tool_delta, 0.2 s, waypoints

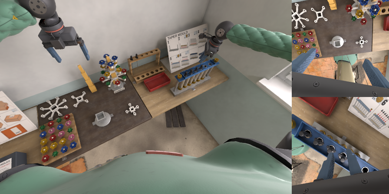R 367 578 648, -20 98 6, 28 0 96, 28. L -312 369 423, 0 100 0, 99 0 12, 110. Base. Camera 841, 0 85 52, 100 0 0

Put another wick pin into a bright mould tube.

R555503498496500518500 L501499501 B500500500
